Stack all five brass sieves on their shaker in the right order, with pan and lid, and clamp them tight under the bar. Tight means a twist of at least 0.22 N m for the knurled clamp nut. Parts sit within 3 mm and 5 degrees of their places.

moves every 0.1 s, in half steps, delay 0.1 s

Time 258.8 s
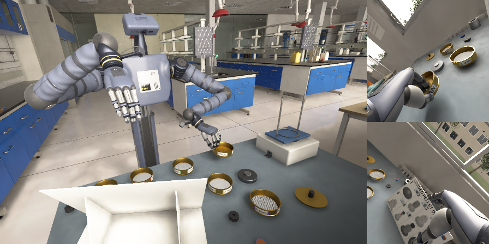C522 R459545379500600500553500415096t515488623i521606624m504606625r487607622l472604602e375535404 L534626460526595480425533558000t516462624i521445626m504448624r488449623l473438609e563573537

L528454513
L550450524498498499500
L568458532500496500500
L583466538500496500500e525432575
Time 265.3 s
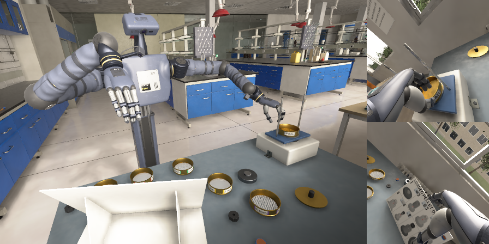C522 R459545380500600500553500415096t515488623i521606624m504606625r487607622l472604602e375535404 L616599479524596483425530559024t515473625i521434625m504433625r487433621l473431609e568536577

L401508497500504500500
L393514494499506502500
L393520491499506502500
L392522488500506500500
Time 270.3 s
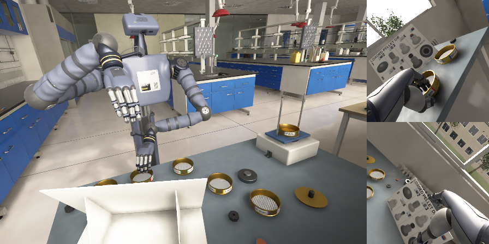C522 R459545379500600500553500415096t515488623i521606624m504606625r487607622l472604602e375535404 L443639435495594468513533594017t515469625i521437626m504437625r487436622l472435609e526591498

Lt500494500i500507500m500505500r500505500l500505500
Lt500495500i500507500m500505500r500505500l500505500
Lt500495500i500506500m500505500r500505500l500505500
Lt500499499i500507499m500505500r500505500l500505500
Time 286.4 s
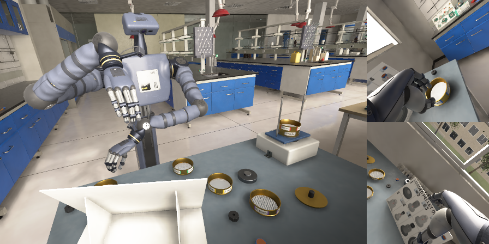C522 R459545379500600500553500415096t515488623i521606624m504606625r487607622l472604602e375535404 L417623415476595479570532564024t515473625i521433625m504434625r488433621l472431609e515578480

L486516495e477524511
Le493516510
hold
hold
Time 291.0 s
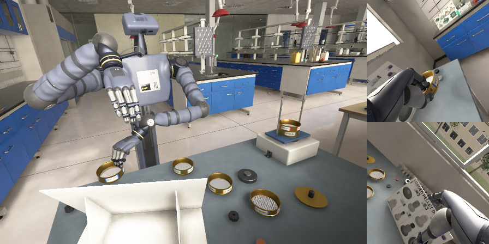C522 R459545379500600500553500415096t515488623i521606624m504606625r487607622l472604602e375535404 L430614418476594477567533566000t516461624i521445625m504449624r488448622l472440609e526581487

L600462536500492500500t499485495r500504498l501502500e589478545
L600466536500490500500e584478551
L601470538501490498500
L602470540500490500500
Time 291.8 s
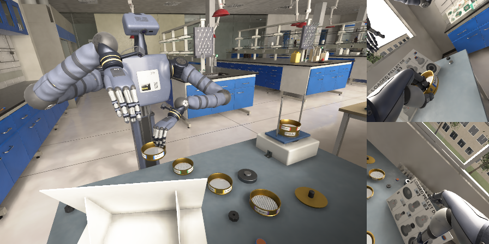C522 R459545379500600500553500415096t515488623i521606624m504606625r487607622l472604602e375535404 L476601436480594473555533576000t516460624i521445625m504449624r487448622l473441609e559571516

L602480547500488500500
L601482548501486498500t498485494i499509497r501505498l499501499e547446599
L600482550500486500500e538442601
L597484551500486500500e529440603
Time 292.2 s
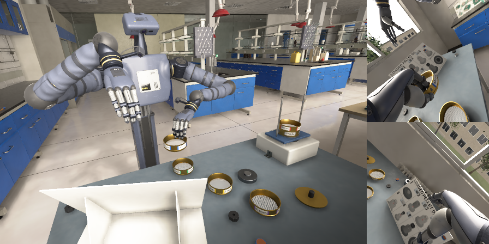C522 R459545379500600500553500415096t515488623i521606624m504606625r487607622l472604602e375535404 L495597445483594472548533581000t516460624i520444625m504449624r487449622l472441609e569560537

L598484552500486500500
L598484552500484500500
L597486553500484500500
L597486553500484500500
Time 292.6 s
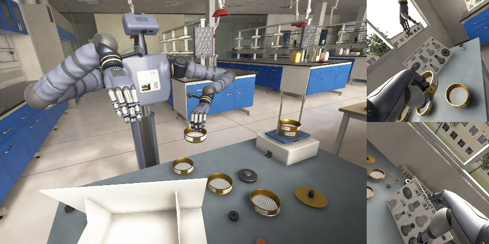C522 R459545379500600500553500415096t515488623i521606624m504606625r487607622l472604602e375535404 L516594456486594470539533586000t516460624i520444625m504449624r487449622l472441609e571546560

L596486555500484500500
L596486555500482500500
L596488555501482498500
L597488553501482498500t497485494i500510496l501500500
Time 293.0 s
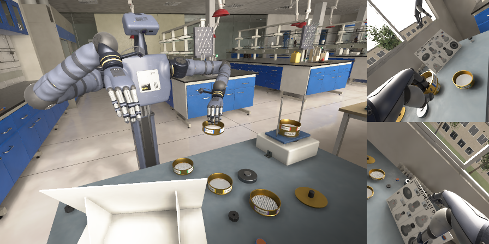C522 R459545380500600500553500415096t515488623i521606624m504606625r487607622l472604602e375535404 L537591468491594469527533590000t516460624i520444626m504449624r487449622l472441609e566534579

L597488553500482500500
L597488553500482500500
L597488553500480500500
L597488553500480500500l500499500
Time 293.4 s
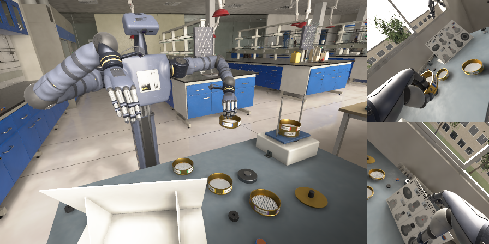C522 R459545379500600500553500415096t515488623i521606624m504606625r487607622l472604602e375535404 L558589479495595468514533593000t516460624i521444625m504449624r487449622l473441609e559526591

L597488553500480500500
L598488552500478500500
L599486547500476500500
L600486543500476500500
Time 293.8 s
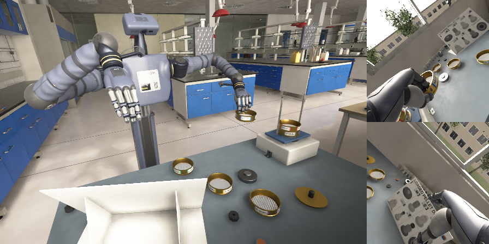C522 R459545380500600500553500415096t515488623i521606624m504606625r487607622l472604602e375535404 L580586490500595467499533595000t516460624i521444625m504449624r487449622l473440609e554523598

L603484535500474500500
L605484529500472500500
L603480518500472497500
L599480503500470497500
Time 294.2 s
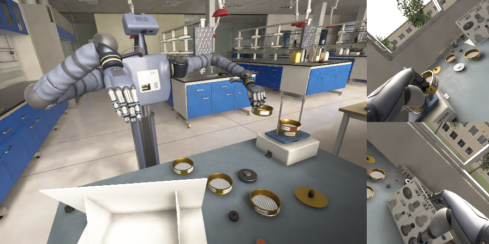C522 R459545380500600500553500415096t515488623i521606624m504606625r487607622l472604602e375535404 L602583496506594468480533592000t516460624i521444625m504449624r487449622l473440609e554523597

L591480487500468500500
L581484470500470500500
L568492461500472497500
L554500453500476497500
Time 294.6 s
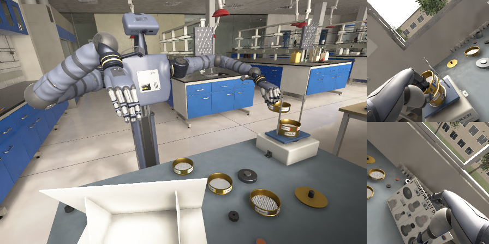C522 R459545379500600500553500415096t515488623i521606624m504606625r487607622l472604602e375535404 L621580491513595470460532586000t516460624i521444625m504449624r487449622l473440609e561526590

L540512452500480497500t496485494i500509497r501505498
L526528457500484497500
L516542467498488499500
L507550480
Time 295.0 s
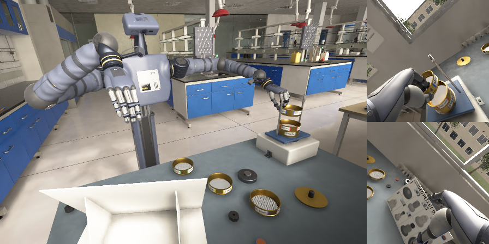C522 R459545379500600500553500415096t515488623i521606624m504606625r487607622l472604602e375535404 L627586482517595472450533580000t516460624i521444626m504449624r487449622l473440609e566532581

L501544491
L500522497
hold
L497498500
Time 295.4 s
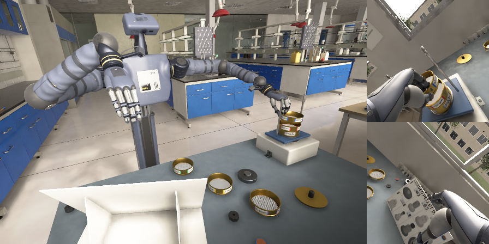C522 R459545380500600500553500415096t515488623i521606624m504606625r487607622l472604602e375535404 L628592481517594472450533580000t516460624i521444626m504449624r487449622l473440609e566534579

L497498500501500498500
hold
hold
hold
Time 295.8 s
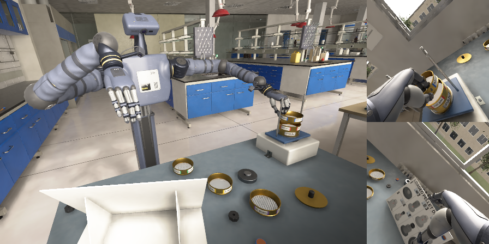C522 R459545379500600500553500415096t515488623i521606624m504606625r487607622l472604602e375535404 L628592481517595473450532580000t516460624i521444626m504449624r487449622l473440609e566534579

L494514501498500496500
L490530500499500492500i499509497r501506497
L490532500
L496522499
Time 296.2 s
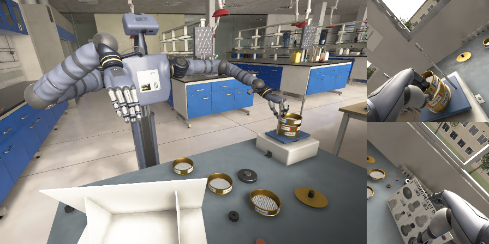C522 R459545380500600500553500415096t515488623i521606624m504606625r487607622l472604602e375535404 L627597481521594472451535580000t515460624i521444626m504449624r487449622l473440609e566535579

L500512500
hold
hold
Lt498492497i500505498m500501500r501503499
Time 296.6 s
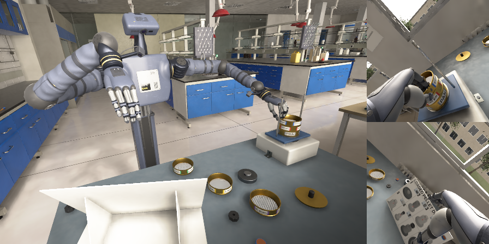C522 R459545380500600500553500415096t515488623i521606624m504606625r487607622l472604602e375535404 L626598481521594472451535580000t515460624i520444626m504449624r487449622l473440609e567535579

Lt500501500i500501500m500501500r500500501
Lt500502500i500499500m500498500r500498500l500498500
Lt500503500i500497500m500497500r500497500l500497500
Lt499503500i500496500m500495500r500496499l500495500
L500502500t499508500i500492500m500491501r500489500l500492500
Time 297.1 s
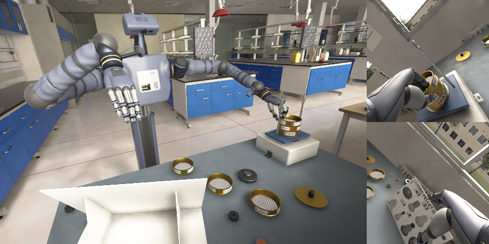C522 R459545380500600500553500415096t515488623i521606624m504606625r487607622l472604602e375535404 L627598482521594472451535580004t516463624i520442626m504447624r487447622l473438609e567535579

Lt499509500i500492499m500489501r500490499l500492500
Lm500491501r500490500l500496500
Lt500504500r500494500
Lm500498500l500501500
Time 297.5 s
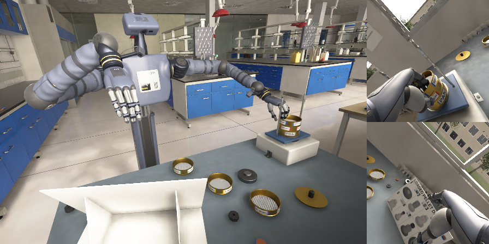C522 R459545380500600500553500415096t515488623i521606624m504606625r487607622l472604602e375535404 L627598482521594472451535580022t515472624i520434625m504435625r487435621l473430609e567535579

L500484500m500499500
L500460500
L494448498
L481456496
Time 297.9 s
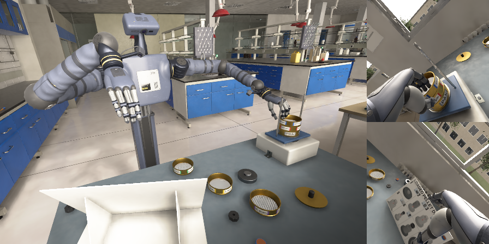C522 R459545379500600500553500415096t515488623i521606624m504606625r487607622l472604602e375535404 L627593481521594472451535580024t515473624i520433625m504434625r487433622l472431609e566533581

L463474493
L447494488499502502500
L430510484
L413522477500502503500
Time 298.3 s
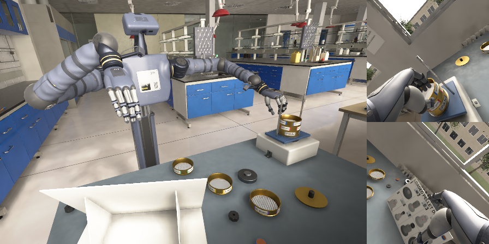C522 R459545380500600500553500415096t515488623i521606624m504606625r487607622l472604602e375535404 L618589480520594471451535580024t515473624i520433625m504434625r487433622l472431609e565531583

L402528471
L400532467500502500500
L404534462500502500500
L407536457
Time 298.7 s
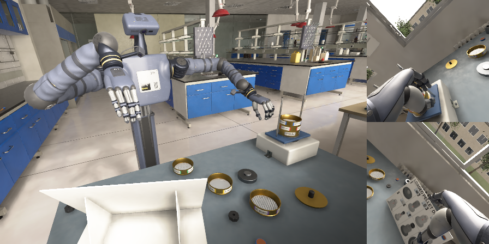C522 R459545380500600500553500415096t515488623i521606624m504606625r487607622l472604602e375535404 L597595473520594472452534581024t515473624i520433625m504434625r487433622l472431609e565533582

L410538454e519530460
L412536448e519540447
L416530439499500502500e519550437
L416534439500498503500
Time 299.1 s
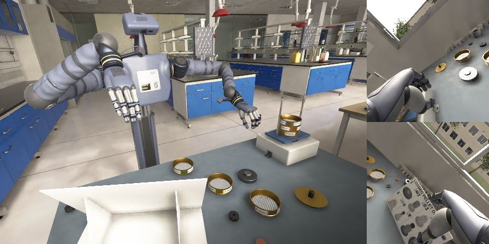C522 R459545380500600500553500415096t515488623i521606624m504606625r487607622l472604602e375535404 L578603463519594471452534581024t515473624i520433625m504434625r487433622l472431609e569542571

L421528432
L422528431502498501500
L423526429
L421524428
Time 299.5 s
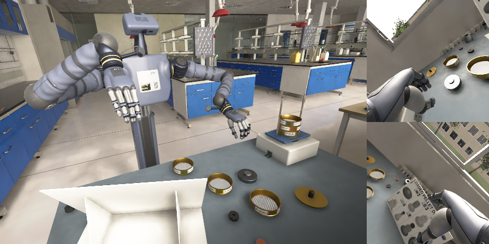C522 R459545380500600500553500415096t515488623i521606624m504606625r487607622l472604602e375535404 L561609448518594472451533580024t515473624i520433625m504434625r487433622l472431609e570556553

L421522428e483554404
L421520428500498500500e477548402
L422518426e469548403
L421520428e461546407
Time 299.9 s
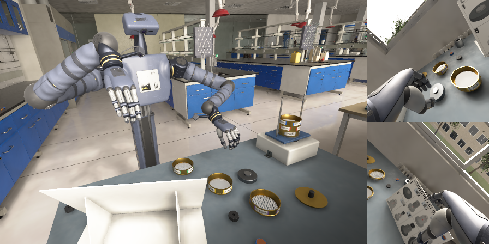C522 R459545380500600500553500415096t515488623i521606624m504606625r487607622l472604602e375535404 L544614433518594472450533580024t515473624i520433625m504434625r487433622l472431609e565567532

L425524433e458540415
L430528439
L443532449499502502500
L459538465
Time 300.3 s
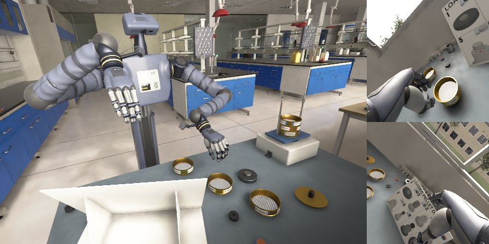C522 R459545379500600500553500415096t515488623i521606624m504606625r487607622l472604602e375535404 L528619419518594473450533580024t515473624i520433625m504434625r487433622l472431609e556575516

L477534481
L490518493
L498504499
hold
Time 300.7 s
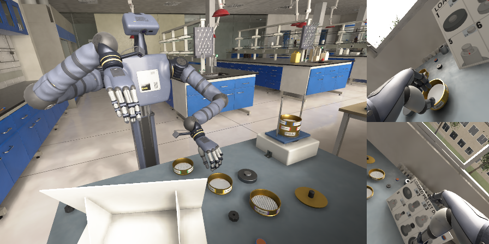C522 R459545379500600500553500415096t515488623i521606624m504606625r487607622l472604602e375535404 L524625415517594472450533580024t515473624i520433625m504434625r487433622l472431609e552578513

hold
L500524500
L498546499e488512499
L498556499502500501500e487514498
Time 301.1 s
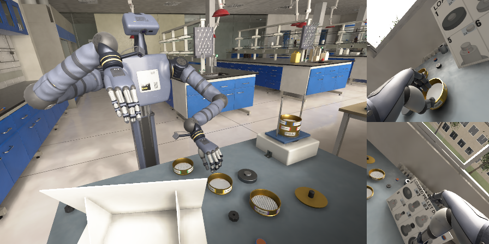C522 R459545380500600500553500415096t515488623i521606624m504606625r487607622l472604602e375535404 L524630415517594472450533580024t515473624i520433625m504434625r487433622l472431609e551580513

L500552500e486516499
L499544502e487516501
L500530500
L502514501
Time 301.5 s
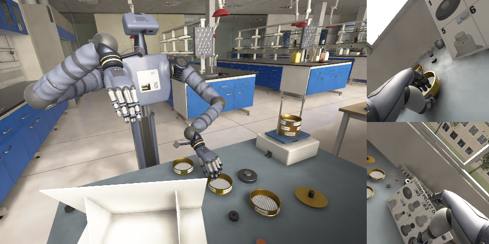C522 R459545379500600500553500415096t515488623i521606624m504606625r487607622l472604602e375535404 L524639415517595473450532580024t515473624i520433625m504434625r487433622l472431609e548583513

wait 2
L500500500
Lt500496500i501502500m500504500r500504500l500504500
Li501503500r500505500l500505500
Lt500496500m500504500r500505500
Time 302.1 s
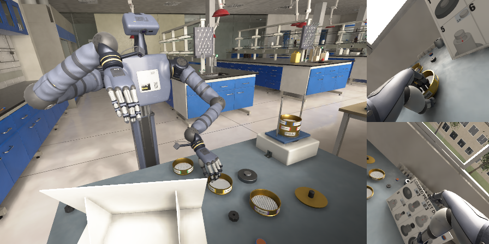C522 R459545379500600500553500415096t515488623i521606624m504606625r487607622l472604602e375535404 L524640415517595473450532580021t515471624i521434625m504436625r487435622l472433609e548583513

Lt500496500i500503500m500504500r500505500l500504500
Li500503500m500504500r500505500l500504500
Lt500497500i500503500m500504500r500505500l500504500
Lt500496500i500503500m500505500r500505500l500504500
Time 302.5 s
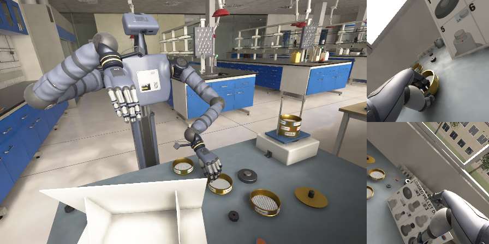C522 R459545379500600500553500415096t515488623i521606624m504606625r487607622l472604602e375535404 L524640415517595473450532580012t515467624i521438625m504441625r487441622l472438609e548583513

Li500503500m500505500r500505500l500499500
Lt500496500i500503500m500505500r500505500
Lt500501500i500504500m500505500r500504500
hold
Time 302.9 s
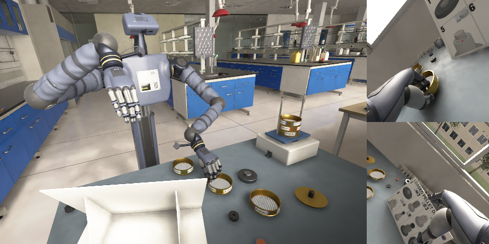C522 R459545380500600500553500415096t515488623i521606624m504606625r487607622l472604602e375535404 L524640415517595473450532580004t515463624i521441625m504447625r487447622l472438609e548583513

Li500504500r500501500
Li500504500
Lt500499500i500501500r500501499
Lt500494498i499501499m500501499r500502499
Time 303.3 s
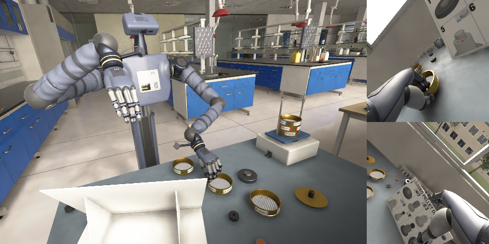C522 R459545379500600500553500415096t515488623i521606624m504606625r487607622l472604602e375535404 L524640415517595473450532580003t515465624i521445626m504449625r487448622l472438609e548583513

Lt501491497i499502498m500502499
L500496500i500503498
L500472500t501491497i500504498m500502499r501502499
L500446500t500491498i500505499m501503499r501503499
L500434500t500490497
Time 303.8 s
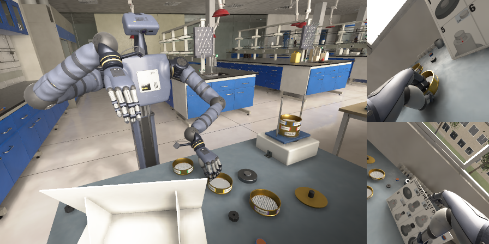C522 R459545379500600500553500415096t515488623i521606624m504606625r487607622l472604602e375535404 L524636415517595473450532580000t516462623i521444625m504450625r487448622l472438609e550581514

L500440500i500507498e516476495
L500464500t500488496i500508497m500504498e511484495
Lt500486495i499509496e504494495
Lr501503498
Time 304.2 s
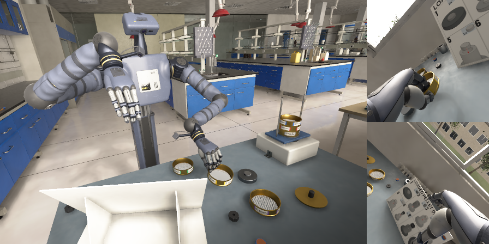C522 R459545379500600500553500415096t515488623i521606624m504606625r487607622l472604602e375535404 L524626415517595473450532581000t516462624i521445625m504451625r487449622l472438609e552578513

L500498500t500485495m500504498
L502492501i500508497
L512470504
L527446507498500499500
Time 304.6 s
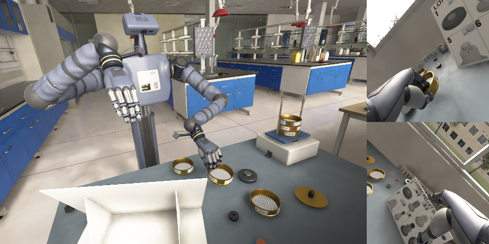C522 R459545379500600500553500415096t515488623i521606624m504606625r487607622l472604602e375535404 L524625415517595473450532581000t516462624i520445625m504451625r488449621l472438609e553577513

L549436514
L569440521e546452539
L585444522500502500500
L594448524t499487495m501505497r500502499
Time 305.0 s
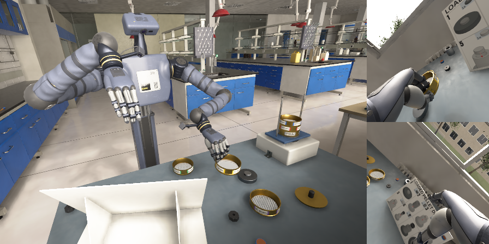C522 R459545379500600500553500415096t515488623i521606624m504606625r487607622l472604602e375535404 L536612418517595472450533580000t516461624i521444625m504451625r488449621l472438609e562568521

L598454525
L600456523e535450557
L602458520498502499500e530448551
L604458516
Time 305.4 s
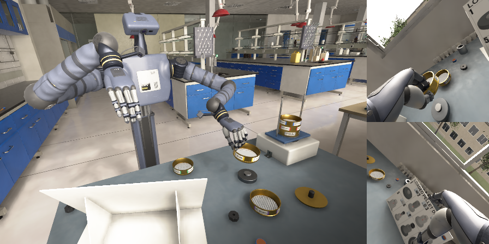C522 R459545379500600500553500415096t515488623i521606624m504606625r487607622l472604602e375535404 L557603423517595472451532581000t516462624i521444625m504451625r488449621l472438609e569558533

L604460516
L604460516
L604458514
L602456512
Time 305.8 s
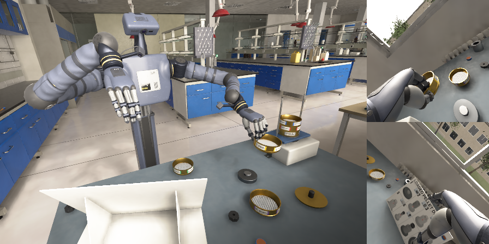C522 R459545379500600500553500415096t515488623i521606624m504606625r487607622l472604602e375535404 L580595426517594472452533581000t516462624i521444625m504451625r488449621l472438609e572550540

L601456514
L601454517e508462513
L600450523
L595446529
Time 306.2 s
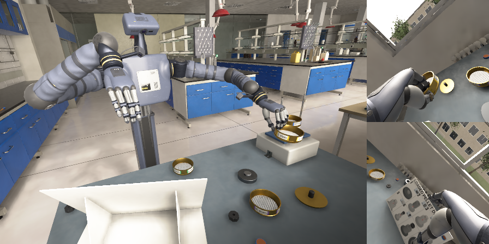C522 R459545379500600500553500415096t515488623i521606624m504606625r487607622l472604602e375535404 L602585429517595472452533581000t516462624i521444625m504451625r488449621l472438609e574543543

L586446538
L579444548t498487495
L566444558
L553444570498498499500
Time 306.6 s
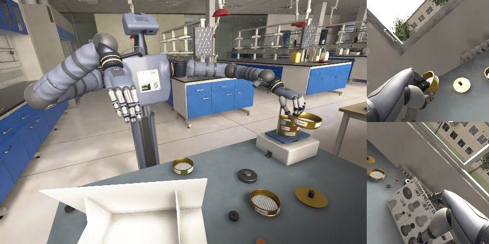C522 R459545379500600500553500415096t515488623i521606624m504606625r487607622l472604602e375535404 L620574438517594472452533581000t516462624i521445625m504451625r488449621l472438609e574538548

L539446583
L526450593
L517460596500498500500
L507476592
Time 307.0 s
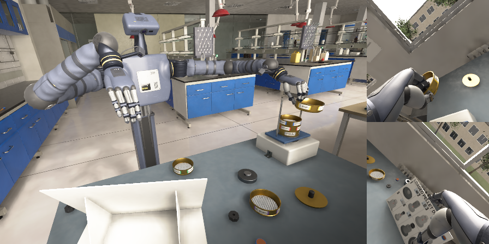C522 R459545379500600500553500415096t515488623i521606624m504606625r487607622l472604602e375535404 L628563456517594471451534580000t516462624i521445625m504451625r488449621l472438609e572534563

L502494583
L497510572
L495528561500498500500
L495546551
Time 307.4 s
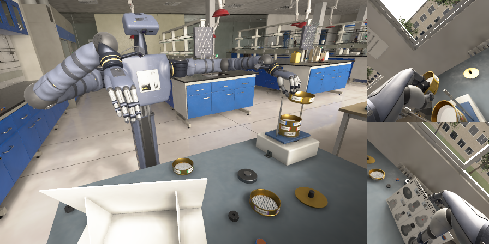C522 R459545380500600500553500415096t515488623i521606624m504606625r487607622l472604602e375535404 L628564474518594471450534580000t516462624i521445625m504451625r488449621l472438609e568532577

L496564536
L496574526
L498574516t497487495i500507498m500506497
L498562506
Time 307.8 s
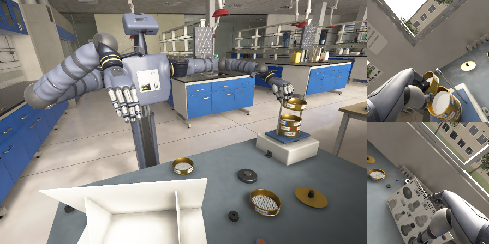C522 R459545380500600500553500415096t515488623i521606624m504606625r487607622l472604602e375535404 L628579481517594472450533580000t516462624i521444625m504451625r488449621l472438609e566531581

L499536502
L500512500
hold
hold
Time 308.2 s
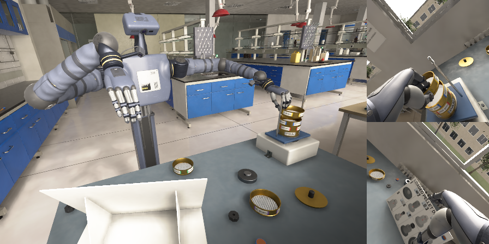C522 R459545379500600500553500415096t515488623i521606624m504606625r487607622l472604602e375535404 L628584481517594472450533580000t515462624i521445625m504451625r488449621l472438609e566532580

hold
L496518505494500491500
L493536507486500485500
L491536506488500489500
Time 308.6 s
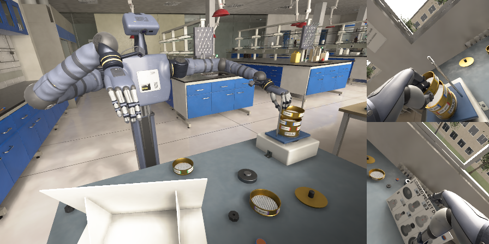C522 R459545379500600500553500415096t515488623i521606624m504606625r487607622l472604602e375535404 L627587481521593469451537579000t515462624i521445625m504451625r488449621l472438609e565532582

L493522503
L497512500
hold
hold
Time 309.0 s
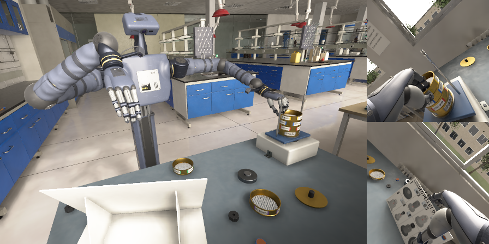C522 R459545380500600500553500415096t515488623i521606624m504606625r487607622l472604602e375535404 L626591481524591465452542577000t515462624i521445625m504451625r488449621l472438609e565532582

hold
L502502501t498490496i500505498m501505497r500501499
Lt499497499i500502499m500502499r500501500
Lt500501500i500499500m500499500r500499500l500499500
